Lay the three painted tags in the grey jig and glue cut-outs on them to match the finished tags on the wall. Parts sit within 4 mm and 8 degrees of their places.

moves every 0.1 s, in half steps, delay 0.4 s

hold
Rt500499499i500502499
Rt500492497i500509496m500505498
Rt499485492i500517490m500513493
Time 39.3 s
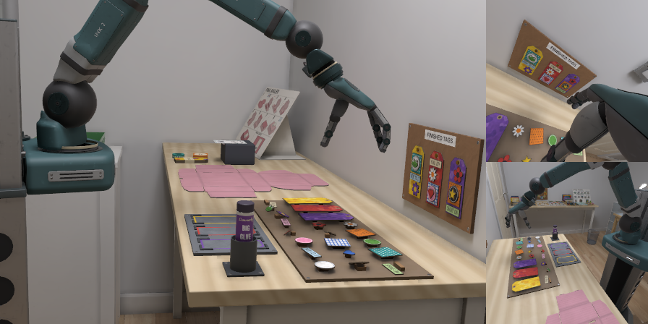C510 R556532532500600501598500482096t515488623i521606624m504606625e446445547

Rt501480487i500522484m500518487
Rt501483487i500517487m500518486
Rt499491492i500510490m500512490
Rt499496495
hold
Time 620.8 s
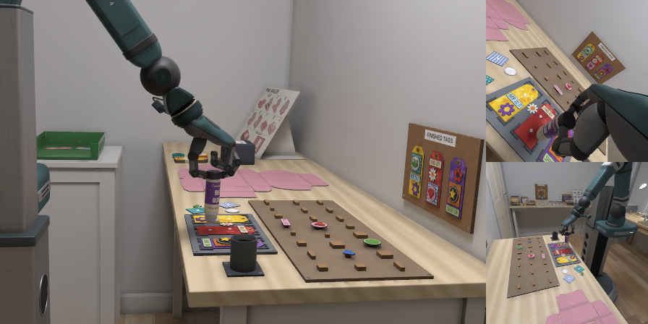C510 R484553523500600500596500528013t517527607i517566608m506544563e400435495

R506522502
R506526500
R503518499
R498498499
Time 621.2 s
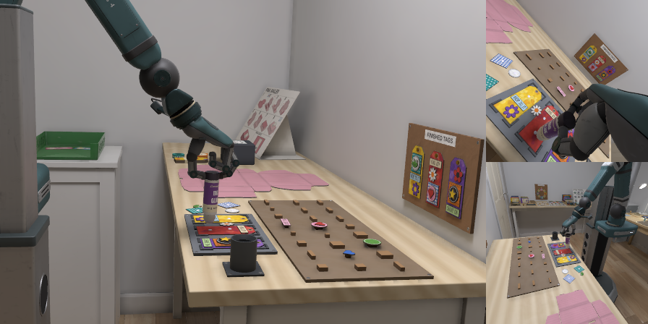C510 R484553525500600500596500529013t517527607i517566608m506544563e401435496

R500482500
R509478504
R521482508t499507497m500501500
R538490512
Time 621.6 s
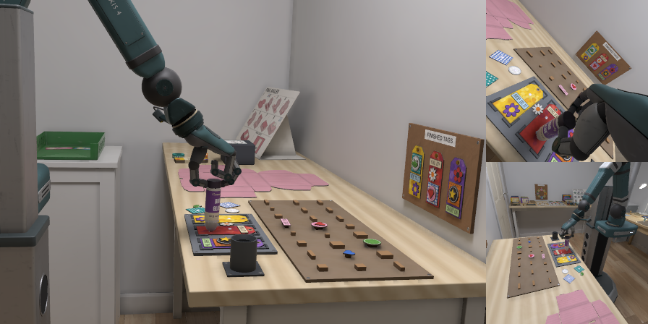C510 R485558525500600500596500528013t517527607i517566608m506544563e405436497

R546498515
R538510512
R525518507
R511520504
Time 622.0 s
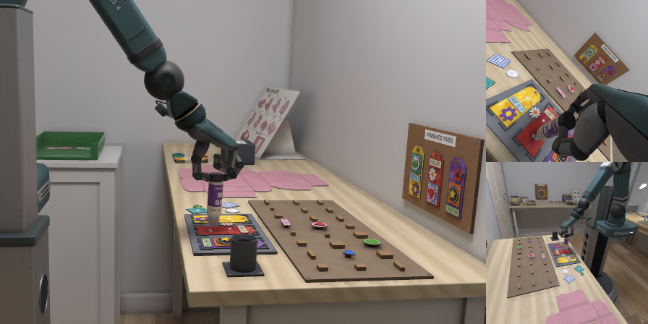C510 R487554526500600500596500529013t517527607i517566608m506545563e404436497

R504516501
R500500500
R499482502501498498500
R499478515501496498500
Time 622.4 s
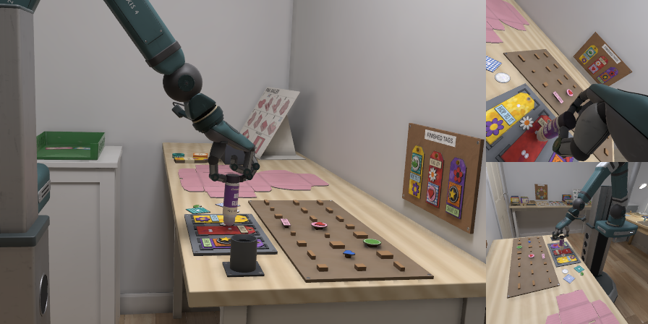C510 R495556528499600500596501529014t516527607i517566608m506545563e411438499

R499482532500492500500
R500488558500486500500
R498496580500482500500
R498500596500480500500
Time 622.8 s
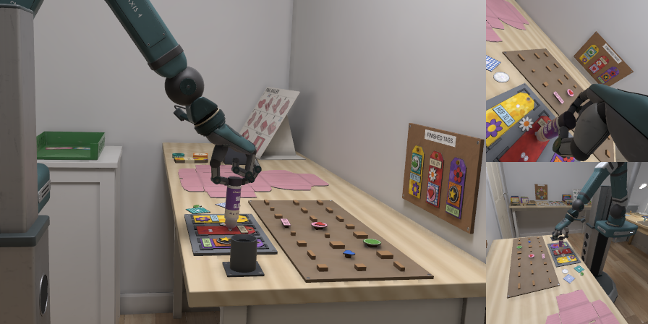C510 R495556529500600500596500529014t516527606i517566608m506545563e411438499

R497500604500480500500
R496500607502480501500
R495500609502480501500
R495500609500480500500
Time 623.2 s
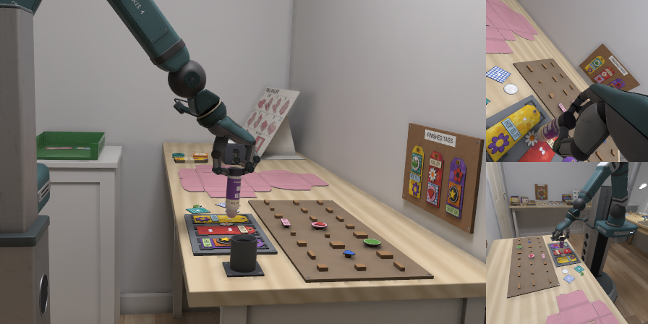C510 R495553540501600500593500538014t516527606i517566608m506545563e411439502

R494498607500482500500
R495500599503484499500
R495504586503486499500
R495516558
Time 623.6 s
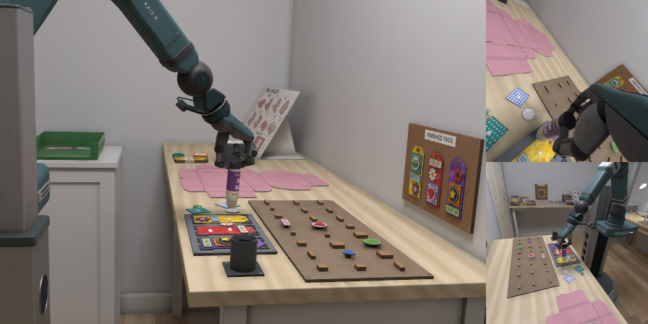C510 R495554562500600500586500552014t516527606i517566608m506545563e415442510

R497528531500496500500
R498528512
R499518504
R497498501
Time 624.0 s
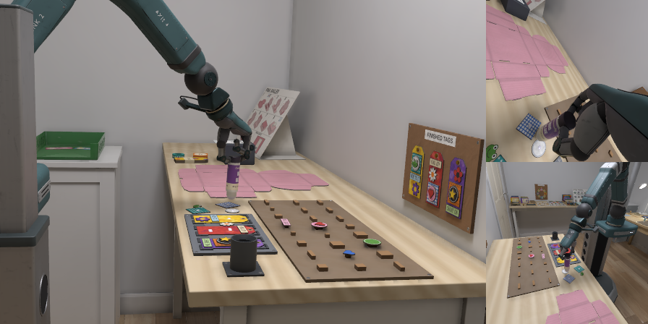C510 R494554583500600500579500562014t516527606i517566608m506545563e419447519

R498480499
R500470500
R500466500
R500476500500500500500
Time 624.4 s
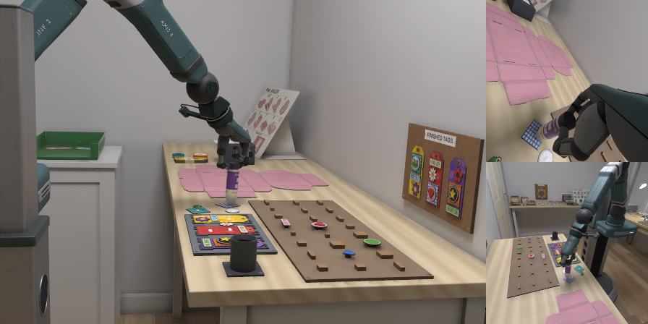C510 R494559587500600500577500563014t516527606i517566608m506545563e421450523

hold
hold
hold
R501498481500504500500
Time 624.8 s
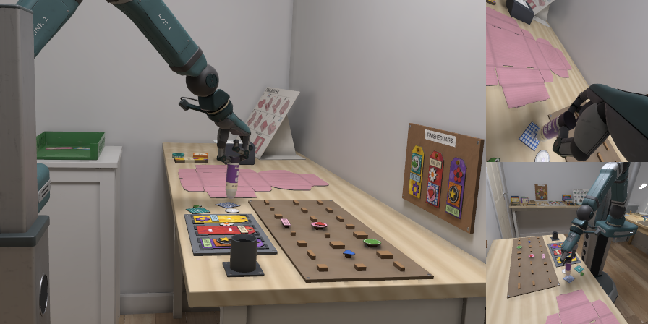C510 R494554587500600500577500563014t516527606i517566608m506545563e419448521

R503494458500508500500
R505490431500512500500
R506486410500514500500
R507486396500518500500
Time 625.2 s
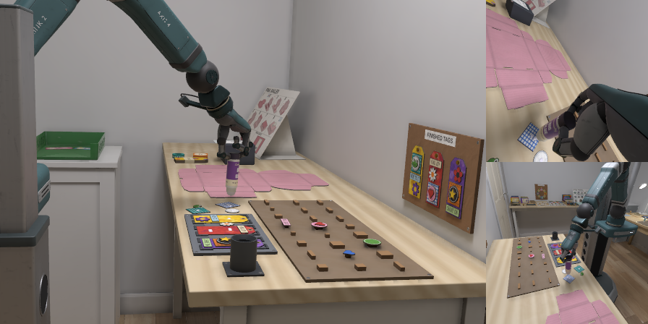C510 R494553586500600500577500563014t516527606i517566608m506545563e419447521

R509486390500520500500
R508486388500520500500
R508484388497522501500
R511484386497522501500
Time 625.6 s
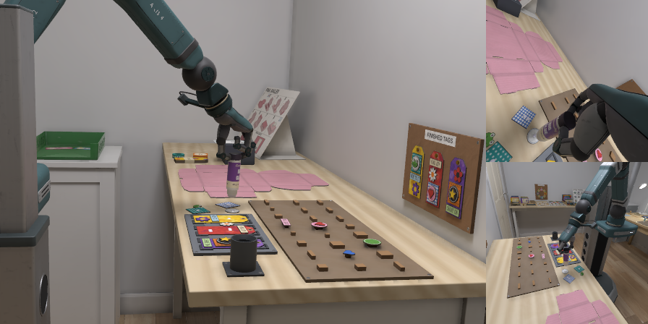C510 R495550570500600500583500555014t516527606i517566608m506545563e416443514

R511484386498524499500
R509484386500524500500
R510484384498526499500t501506498i502491496
R510486384497526501500
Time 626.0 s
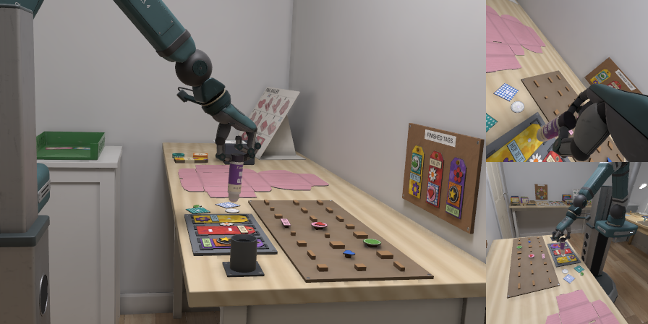C510 R496547547500600501591500541014t516527606i517566608m506545563e410439504

R510486384497526501500
R510486384498526499500
R510484384498526499500i501492496
R510486384497526501500
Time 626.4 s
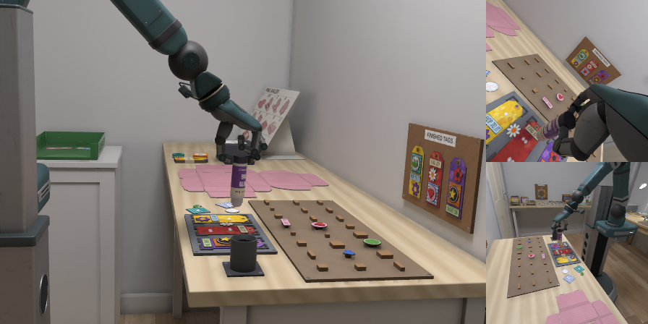C510 R498544523501600501597499524014t517527607i518566608m506545563e405436497

R510488384499526502500
R509492390500526500500t500506498
R506500404498522499500
R503524435498514499500
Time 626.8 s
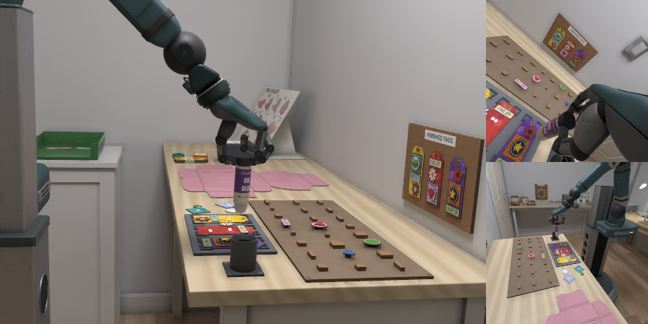C510 R500541500500600500600500504014t517527607i518566608m506545563e401435492

R503546465
R502556484
R501554492
R500544496
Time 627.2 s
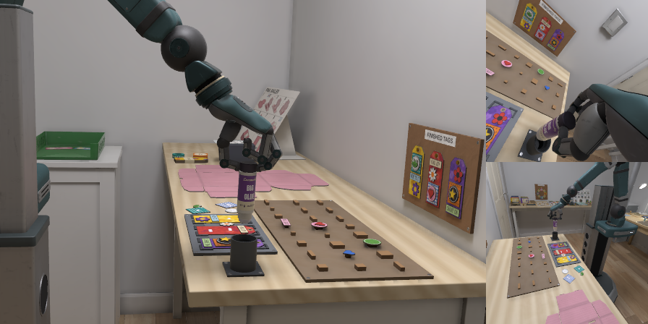C510 R501541480500600501599500487014t517527607i517566608m506545563e401435488

R499532497
R500520500
R500510500t500504498i501494497
Rt500501499i500498499
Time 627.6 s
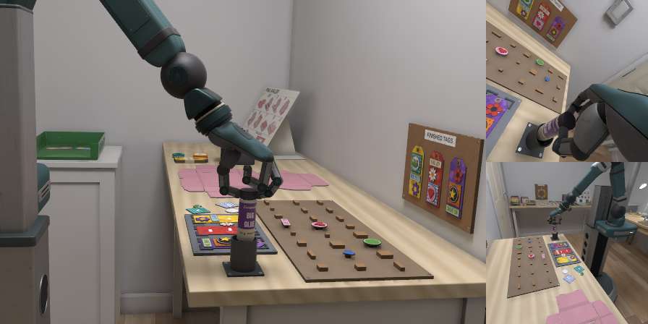C510 R501552477500600500599500486014t517527607i517566608m506545563e409437486

R500502500t500499500i500501500
Rt500496501i500503500
Rt499494500i499505500
Rt498491501i499509499m500499505
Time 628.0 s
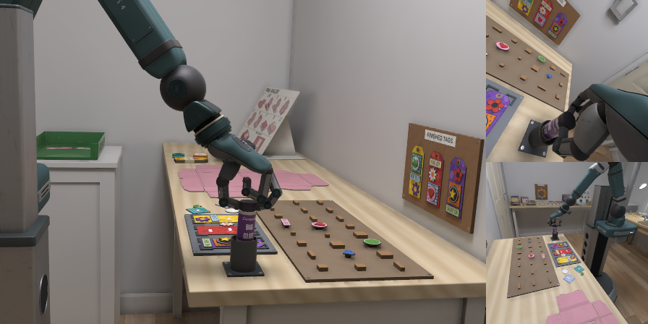C510 R501556476500600500599500486014t517527607i517566608m506545563e413439486

Rt499494500i499507500m500498507
Rt500498500m500498507
Rt501500499m500500506
Rm500500504
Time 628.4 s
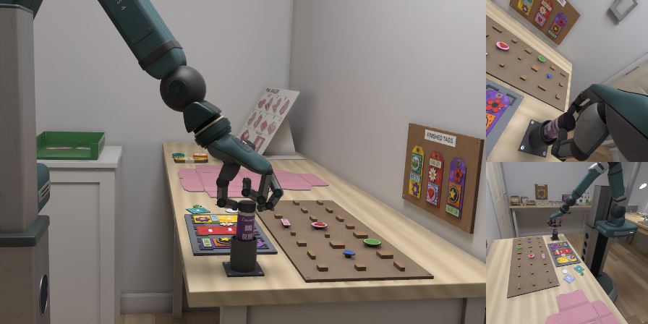C510 R501556476500600500599500486021t516522607i517570608m506545563e413439486

Rm500500503
Ri500499500m500500502
hold
R500498500
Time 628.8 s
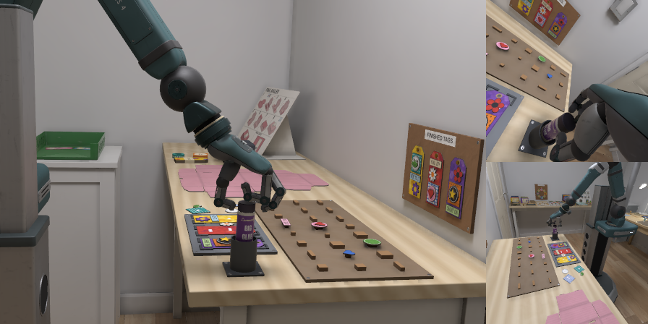C510 R501556476500600500599500486027t516518607i516576608m506543572e413439486

R500490500
R499480502t499497502i499504501
R498468506
R499462515500498500500
R496474539500490500500t500499500i500501500
R495492564500484500500
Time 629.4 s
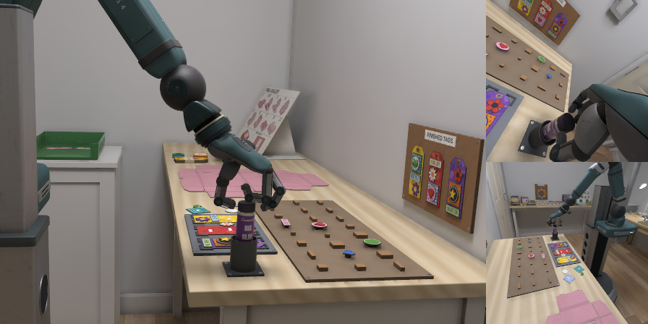C510 R501555476500600500599500486026t516518606i516575608m506543574e412438486

R494506585500480500500
R492512600500476500500
R492518606500476500500
R491522608502476501500
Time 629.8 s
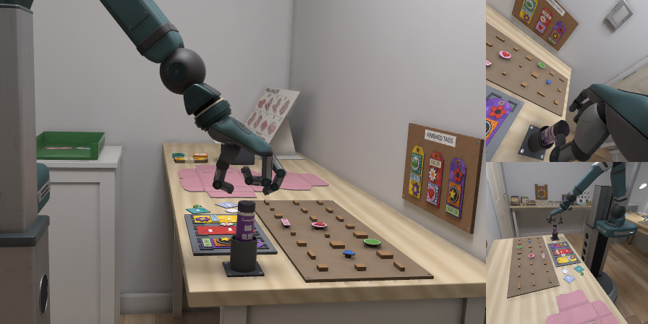C510 R501549481501600500599499489031t515515608i516579609m506543574e407436487

R491524608502476501500
R491526608500476500500
R491526608500476500500
R489526607500476500500
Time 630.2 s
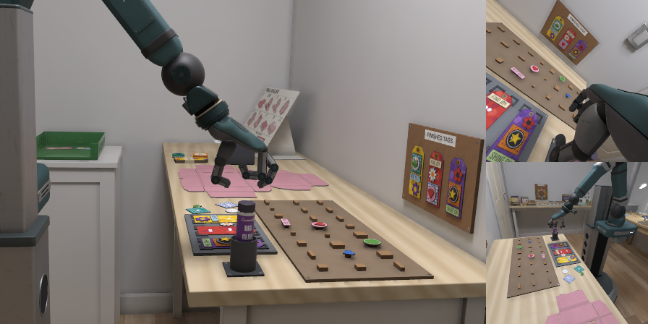C510 R499551500501600499600499506031t516515608i516579609m506543574e408437492

R489526607500476500500
R489526607502478501500
R491524610502478501500
R489524607501478498500
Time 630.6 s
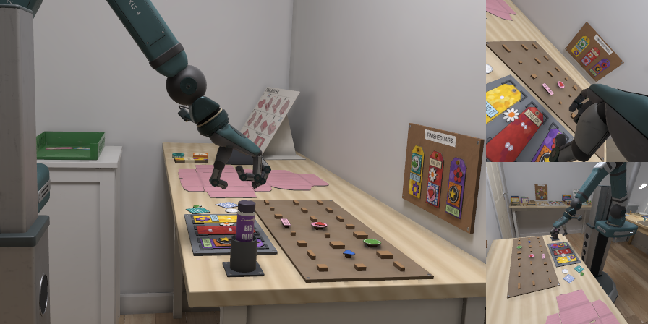C510 R498557522500600500597500524031t516515608i516579609m506543574e413439498

R488526606501478498500
R489526607502480501500
R489526607502482501500
R488526605500482500500
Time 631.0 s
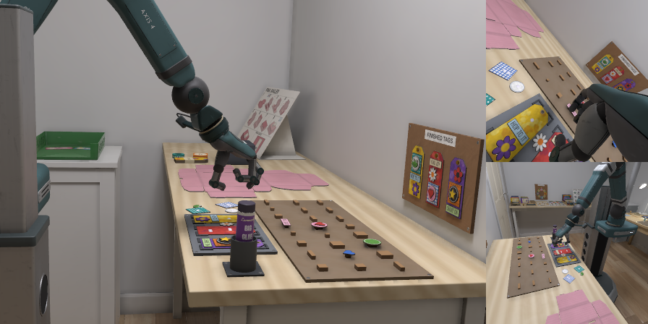C510 R496562544500600499591501541031t516515608i516579609m506543574e418442506

R488524600501482498500
R491522593501484498500
R491516574502488501500
R494512551502492501500
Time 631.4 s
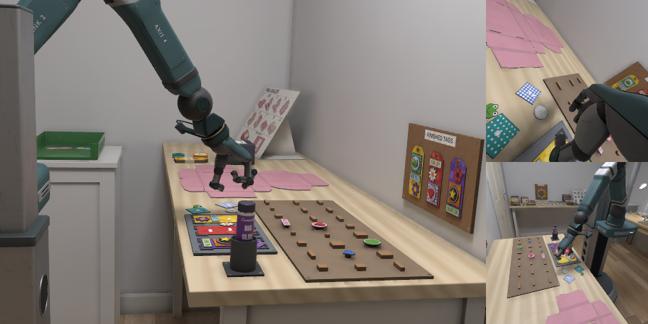C510 R494568566500600500584500554031t516515608i516579609m506543574e423448517

R495506526
R496502509
hold
R500500500
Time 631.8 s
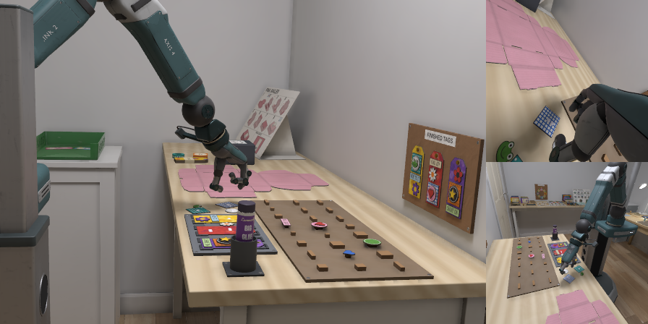C510 R492572585500600499577501564031t516515608i516579609m506543574e426454526

R500502500
R500514500
R500526500
R501532498
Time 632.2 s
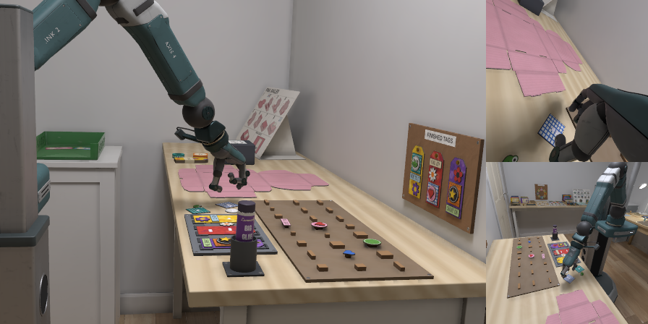C510 R491573589500600500576500565031t516515608i516579609m506543574e426456528

R499532497
R498526499
R500520500
R500514500
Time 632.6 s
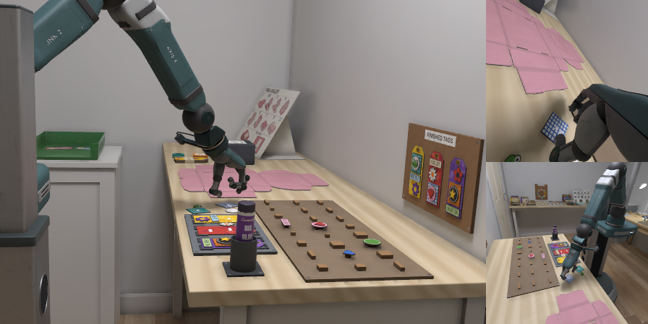C510 R492577589500600500576500565031t516515608i516579609m506543574e427457529

R500510500
hold
R500504500500500500500
Rt501504499i501495499
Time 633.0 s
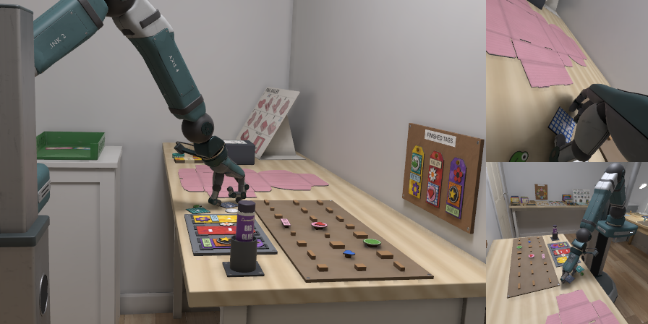C510 R491583588500600500576500565031t516515608i516579609m506543574e430461531

Rt501505499
hold
Ri500499500
Rt500502499i500498499m500500499
Ri500497499m500500497
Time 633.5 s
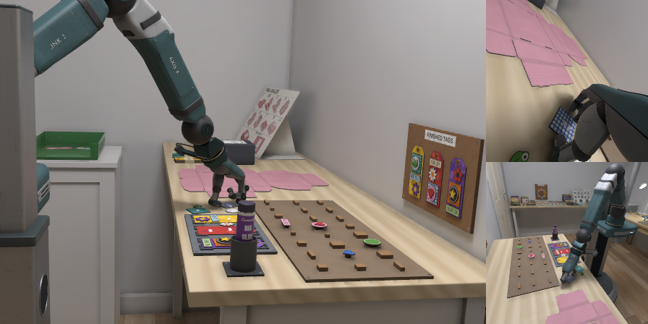C510 R491583588500600500576500565030t516515607i516578608m506543574e430461532

Rt500503499
Rm500500497
Rm500500497
Rm500500497
hold
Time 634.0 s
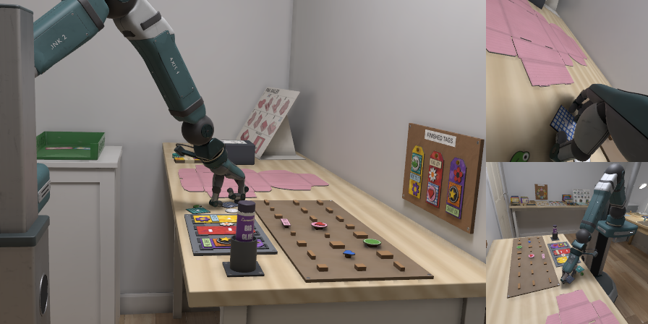C510 R491583588500600500576500565025t517519606i516575607m506544572e430461532

R500500500m500500497
R500492500
R501482498
R499468497
R499456491
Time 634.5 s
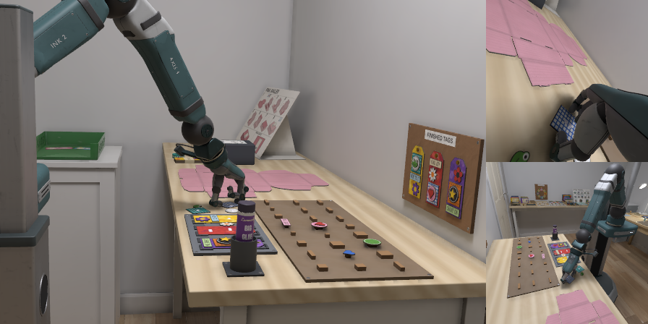C510 R491583588500600500576500565025t517519606i516575607m506544568e430461532

R497458467500504500500
R496466443500508500500
R494482421500512500500
R493496405500516500500
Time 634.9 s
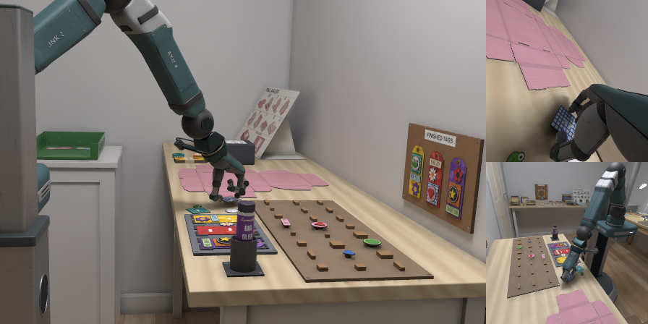C510 R491578588500600500576500565025t517519606i516575607m506544566e429459530

R493502399499516502500
R494502397499518502500
R495502395500518500500
R495502395498518499500
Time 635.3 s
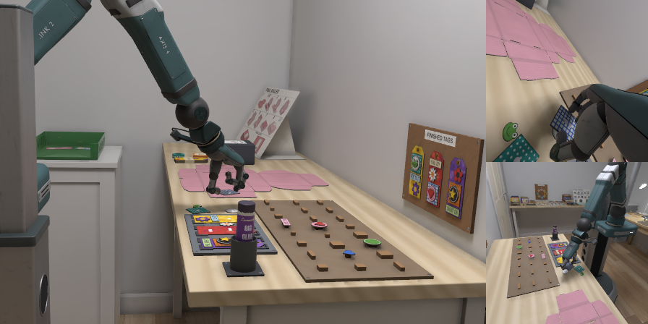C510 R490573574501600500581499559025t517519606i516575607m506544566e425452523

R493502395497520501500
R493502395499522502500
R495502395500522500500
R495502395498522499500
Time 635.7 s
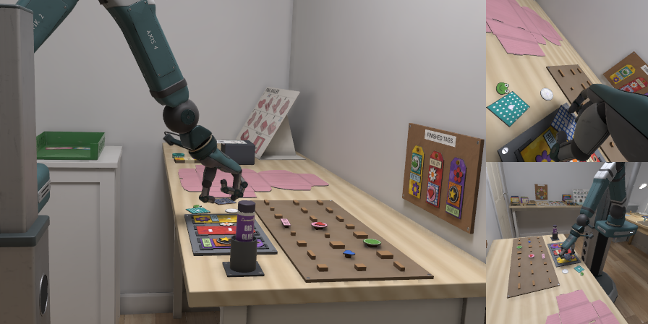C510 R488573552501600500588499548025t517519606i516575607m506544566e423447513

R495502400498522499500
R494502408500522500500
R496502426499518502500
R499500446499512502500
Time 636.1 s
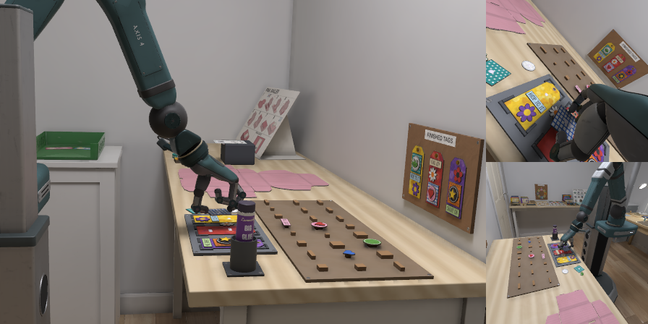C510 R486573530500600500595500533025t517519606i516575607m506544566e421443505

R501500470498506499500
hold
hold
hold
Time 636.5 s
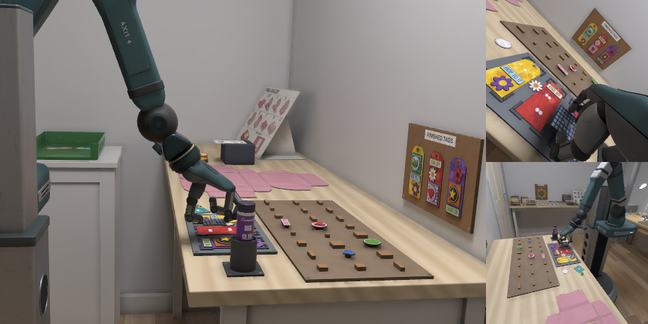C510 R485574514500600500598500518025t517519606i516575607m506544566e420442498

B501500500
B510500500
B524500500
B536500500
B536500500
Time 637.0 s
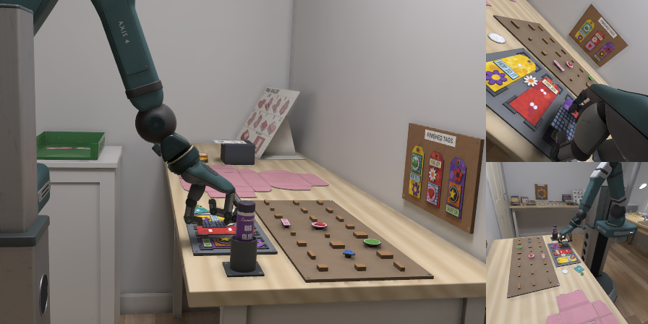C510 R485574511500600500599500517025t517519606i516575607m506544566e419442496

B526500500
hold
hold
hold
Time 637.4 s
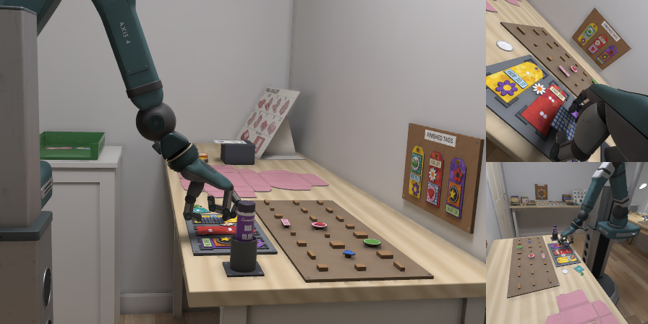C510 R484574520500600500599500517025t517519606i516575607m506544566e418442505

hold
hold
hold
R499516502
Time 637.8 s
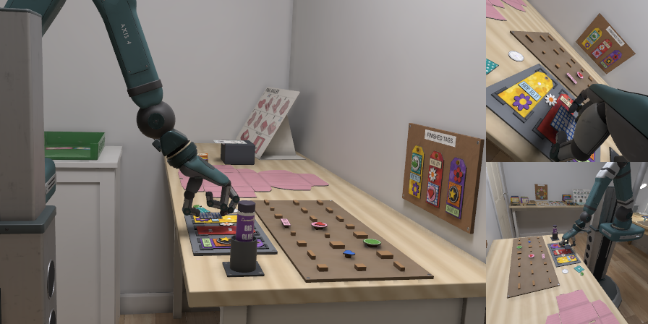C510 R483574526500600500599500517025t517519606i516575607m506544566e417442512

R499530504
R501530503
R500520500500500500500
R499512502
